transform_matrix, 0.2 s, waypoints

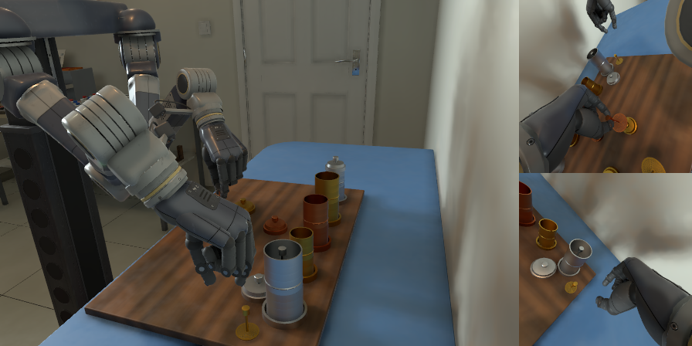R 611 -387 154, 0 0 -100, 97 25 0, 13, tips 15 27 125, 15 67 126, 7 43 74, -10 40 66, -22 39 60. L 468 -100 135, -1 0 -100, -79 61 1, 1, tips 15 -34 125, 16 -57 126, 7 -44 68, -10 -41 61, -21 -40 55. Base. Camera 815 -764 458, -34 87 -36, 94 35 -5
right matrix: -0.253 0.967 0.000 0.611 0.967 0.253 0.002 -0.387 0.002 0.001 -1.000 0.154; gripper: 0.013; thumb: 0.015 0.027 0.125; index: 0.015 0.067 0.126; middle: 0.007 0.043 0.074; ring: -0.010 0.040 0.066; little: -0.022 0.039 0.060
left matrix: -0.609 -0.793 -0.007 0.468 -0.793 0.609 0.005 -0.100 0.000 0.009 -1.000 0.135; gripper: 0.001; thumb: 0.015 -0.034 0.125; index: 0.016 -0.057 0.126; middle: 0.007 -0.044 0.068; ring: -0.010 -0.041 0.061; little: -0.021 -0.040 0.055
base: 0.000 0.000 0.000

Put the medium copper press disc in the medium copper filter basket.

right matrix: -0.251 0.968 0.000 0.611 0.968 0.251 0.002 -0.387 0.002 0.001 -1.000 0.153; index: 0.015 0.065 0.126; middle: 0.006 0.044 0.074; little: -0.021 0.039 0.059
left matrix: -0.581 -0.814 -0.003 0.514 -0.814 0.581 -0.001 -0.092 0.002 0.002 -1.000 0.154; gripper: 0.000; thumb: 0.015 -0.038 0.124; index: 0.017 -0.052 0.124; middle: 0.007 -0.043 0.069; ring: -0.010 -0.040 0.062
